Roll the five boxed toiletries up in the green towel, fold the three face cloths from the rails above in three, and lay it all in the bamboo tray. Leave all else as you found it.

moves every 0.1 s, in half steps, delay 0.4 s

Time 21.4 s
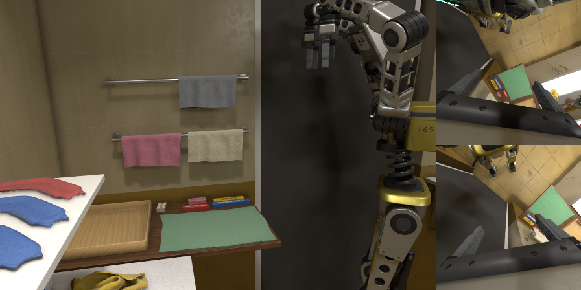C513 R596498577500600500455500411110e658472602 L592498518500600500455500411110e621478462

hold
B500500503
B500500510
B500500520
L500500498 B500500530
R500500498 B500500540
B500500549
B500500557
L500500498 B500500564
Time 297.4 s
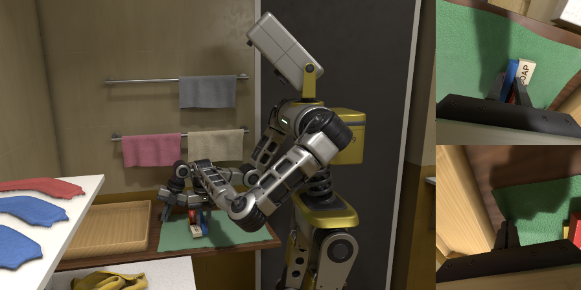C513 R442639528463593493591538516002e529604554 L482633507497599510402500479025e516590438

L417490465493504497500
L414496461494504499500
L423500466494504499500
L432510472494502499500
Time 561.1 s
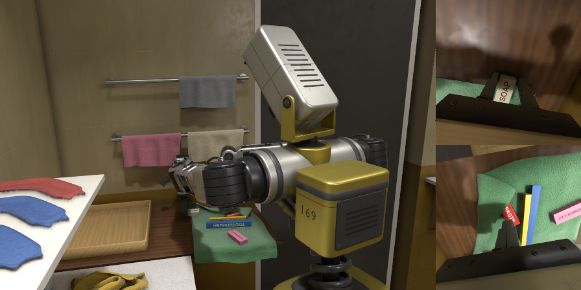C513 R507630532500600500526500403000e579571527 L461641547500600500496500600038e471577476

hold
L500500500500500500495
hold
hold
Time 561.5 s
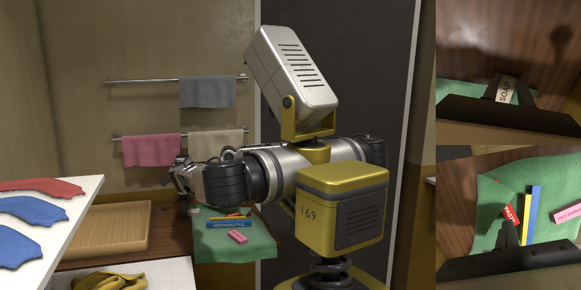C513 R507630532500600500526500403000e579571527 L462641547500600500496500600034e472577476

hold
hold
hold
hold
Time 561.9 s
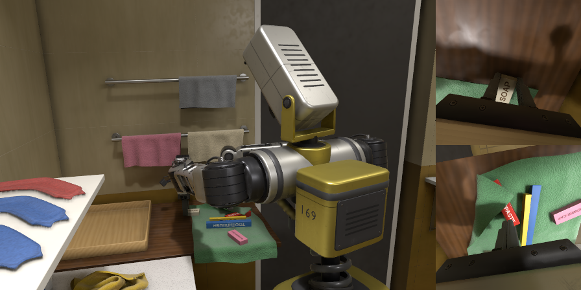C513 R507630532500600500526500403000e579571527 L462641547500600500496500600034e472577476

hold
hold
hold
hold
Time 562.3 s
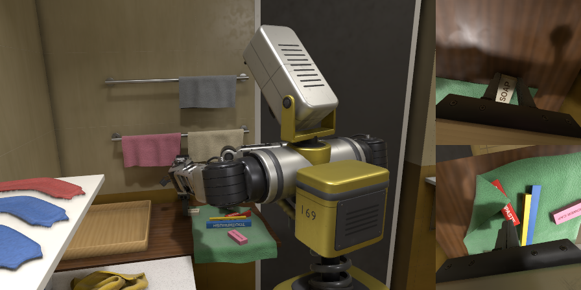C513 R507630532500600500526500403000e579571527 L462641547500600500496500600034e472577476

hold
hold
hold
hold
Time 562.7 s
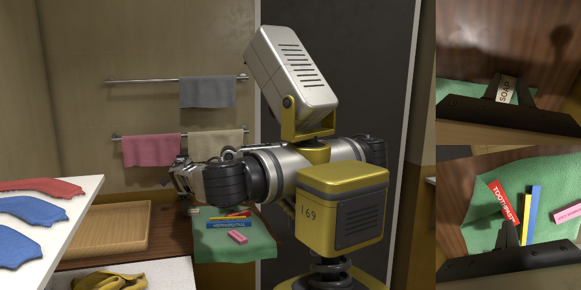C513 R507630532500600500526500403000e579571527 L462641547500600500496500600034e472577476

hold
hold
hold
R503502499500496500508 L500496500
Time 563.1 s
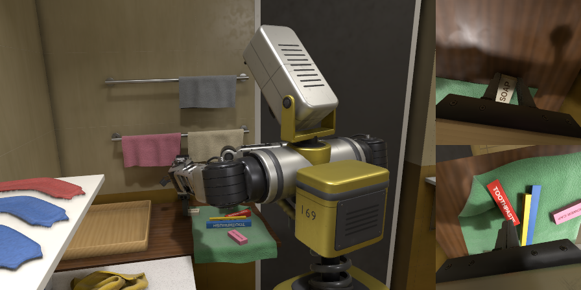C513 R507630532500600500526500403000e579571527 L462641547500600500496500600034e472577476

R507504500500490500515 L500492500
R511508502500484500500 L501486498
R511508502502480501511e514496505 L502482497
R512510501501476503500 L503482495
R511508502500476500500 L504484493501500498500
R507510500500484500500 L507488490
R504510501500494500505 L507490486
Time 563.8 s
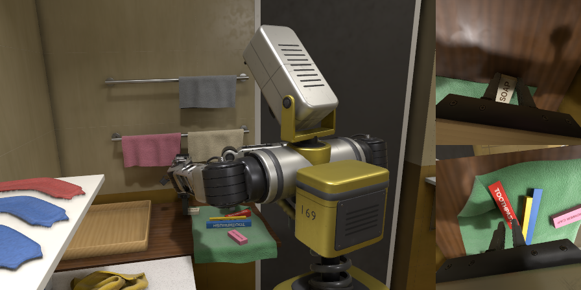C513 R509631533500600500532500405015e580571528 L462640547500600500496500600034e470576476

R504510501 L511490481e469502479
R502510501 L514492473500498500500e462502474
R500510500500500500500 L513494470
R500508500500500500503 L513496473
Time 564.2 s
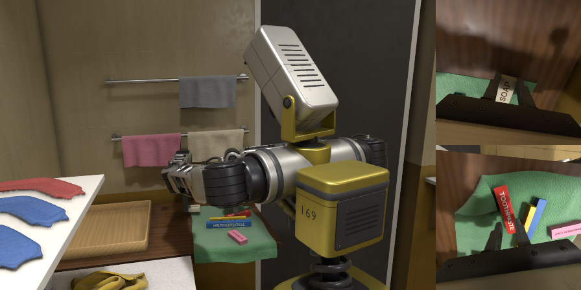C513 R511634533500600500547500412031e583572528 L463636545500600500497500600034e464577472

R502506501 L512498479
L507498486
R500502500 L503498492
hold
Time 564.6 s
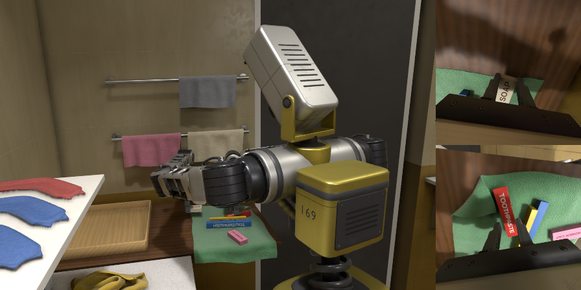C513 R511635533500600500547500412031e583572528 L465634540500600501496499600034e458578468

hold
hold
R501502498
R504504498
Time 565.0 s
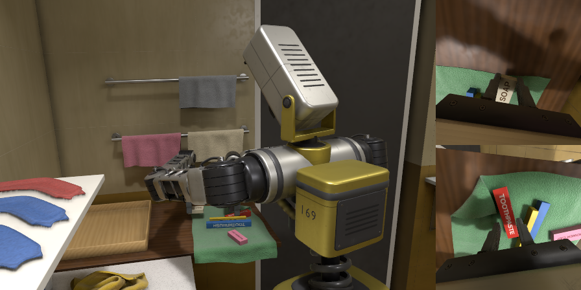C513 R511636533500600500547500412034e583573528 L467634537500600500496500600034e455579466

R503506499
R500508500
R500510500
R500512500
R500510500
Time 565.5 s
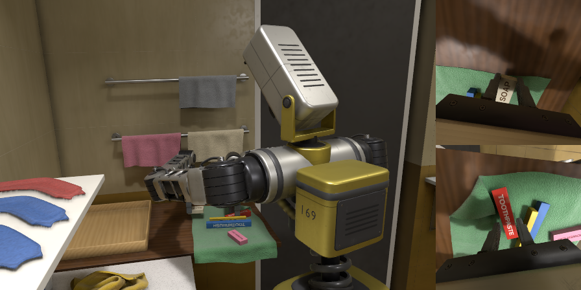C513 R512637533500600500547500412034e583573528 L467634537500600500496500600034e455579466

R500508500
hold
R500502500
hold
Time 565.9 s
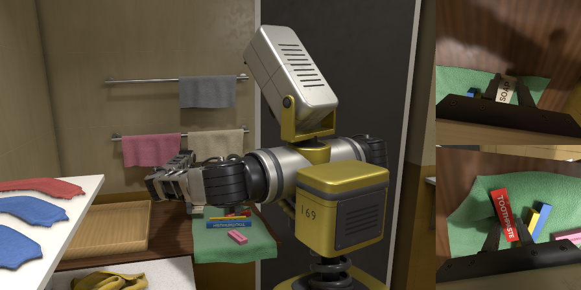C513 R512639533500600500547500412034e583574528 L467634537500600500496500600034e455579466

hold
R500500500500500500495
hold
R500500500500500500495
hold
R500500500500500500495
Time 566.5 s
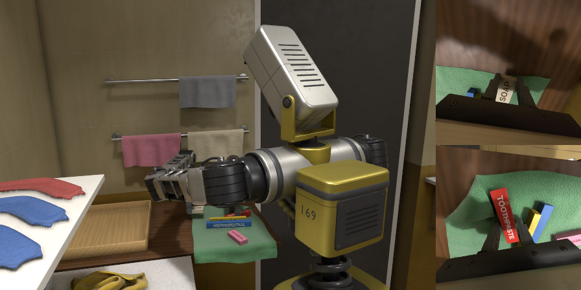C513 R512640533500600500547500412034e583575528 L467634537500600500496500600034e455579466

hold
R500500500500500500495
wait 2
R500494500
R501488498
R501480498
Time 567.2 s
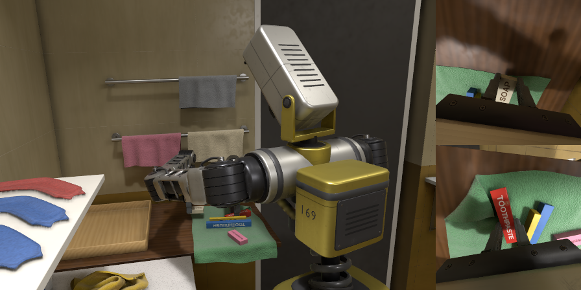C513 R512640533500600500547500412025e583575528 L467634537500600500496500600034e455579466

R500474500 L501500498
R502468504500504500500 L505500496
R507466504500510500500 L507502493
R518464512500516500500 L518504483
R529464522498518499500 L528506476
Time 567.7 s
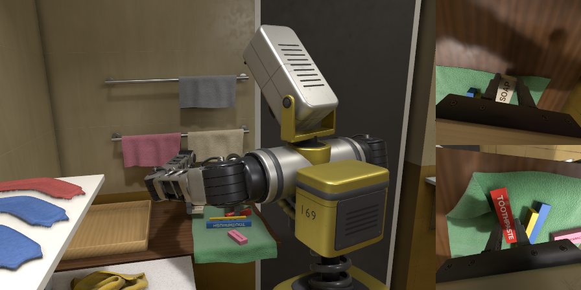C513 R512638533500600500547500412025e583574528 L467634537500600500496500600034e455579466

R533472527500520500500 L532506474
R533484527503520499500e536484507 L532506478
R537490527504520501500 L531508482
R540492527504520501500 L529510486
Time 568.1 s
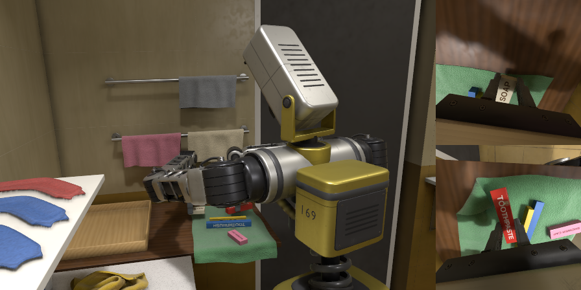C513 R514631534500600500541501409025e586571529 L469634535500600500496500600034e454580464

R538496526504518501500 L528510487
R533498522504516501500 L526508491
R527498518503512499500 L521506495
R518498512503508499500 L514504497
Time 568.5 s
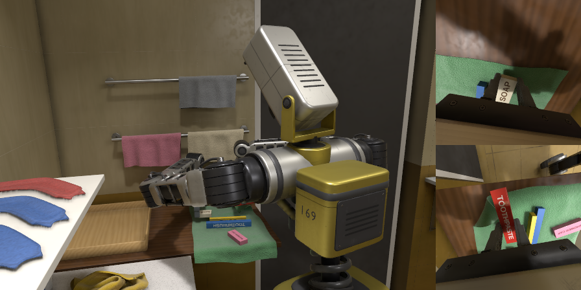C513 R521626540499600502527502404025e593568531 L476636530500600501496499600034e453583462

R510500507 L507504497
hold
L500500500
hold
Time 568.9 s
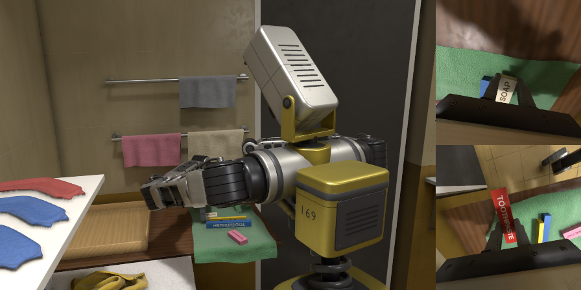C513 R529625545499600505515505401025e601567531 L481638528500600500496500600034e453584462

hold
L498500499
L495504497
L495508497
L497508498
L498508499
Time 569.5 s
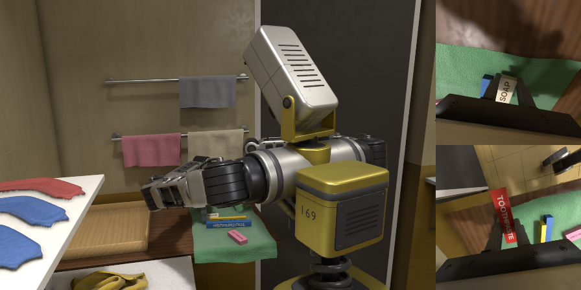C513 R530626545500600506514506401025e601567531 L482638528500600500496500600034e453585462

L498510499
L500508500
L500506500
hold
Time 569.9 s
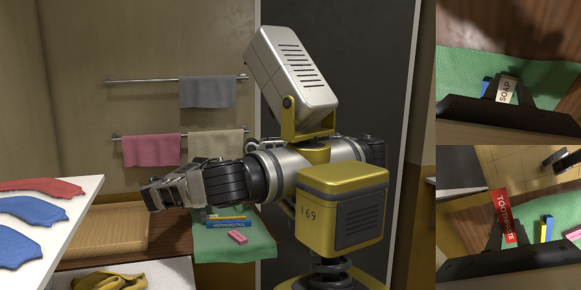C513 R530626545500600506514506401025e601567531 L481639527500600500496500600034e453585461

hold
hold
L500500500499498502510
L500500500499498502505
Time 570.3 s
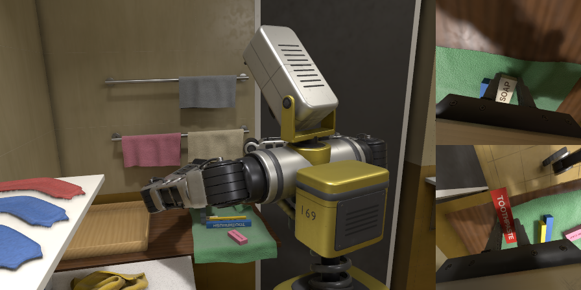C513 R530626545500600506514506401025e601567531 L481641527500600500496500600034e453586461

L500500500500500500500
L500500500
hold
hold
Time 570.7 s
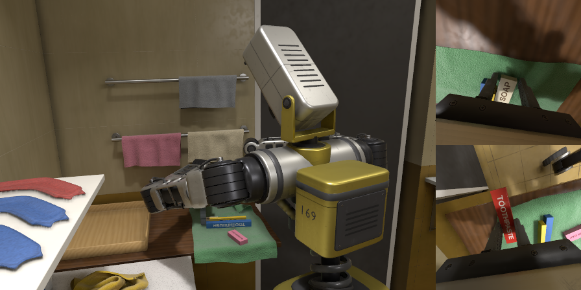C513 R530626545500600506514506401025e601567531 L481641527499600500495500600044e453586461

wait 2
L500492500
L500482500
L500474500
L500468500500500500506
L503466495500496500500
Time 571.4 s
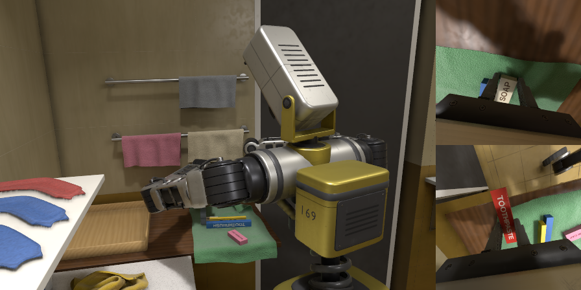C513 R530626545500600506514506401025e601567531 L481641527500600500495500600039e453586461

L509466487500490500510
L526468465498486499500
L544470445498482499510
L553482437500478500500e485506480
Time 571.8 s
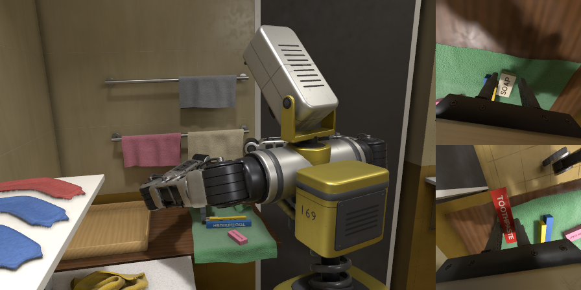C513 R530626545500600506514506401025e601567531 L481635527500600500495500600045e453584461

L554492438500476500511
L556498439498476499500
L559500441498476499511e501510496
L560502444500476500500e502500501
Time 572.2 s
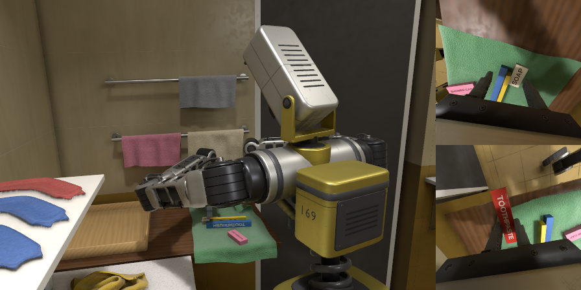C513 R530625545500600506514506401025e601567531 L489628517500600500481500598065e449584458

L555504450500476500505e501492506
L547508459498478499500e504496508
L537510467498482499503
L528516473498488499500
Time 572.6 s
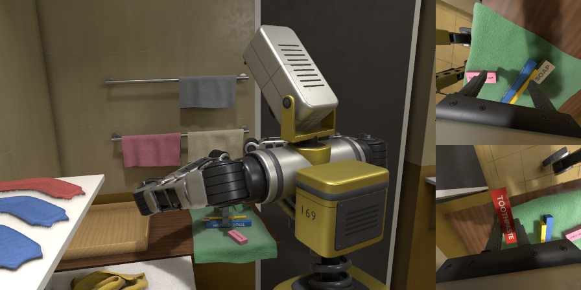C513 R530626545500600506514506401025e601567531 L500628506500600500466500594087e449586456

L519522479498492499500
L512520486500494500500
L507514493500496500500
hold
